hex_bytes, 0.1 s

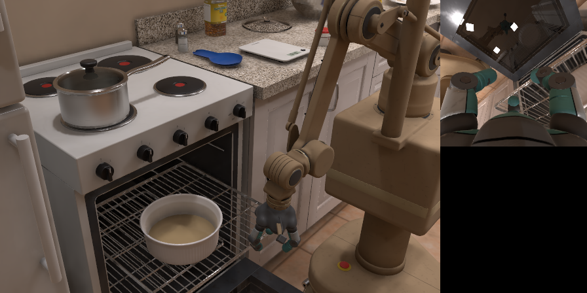R 135 781 905, -6 100 4, -87 -8 49, 61, tips 0 -40 120, 35 20 119, -36 21 120. Camera 1414, 0 49 87, 100 0 0

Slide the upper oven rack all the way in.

8027F18B381D7F78228AB800800800800800800800800800
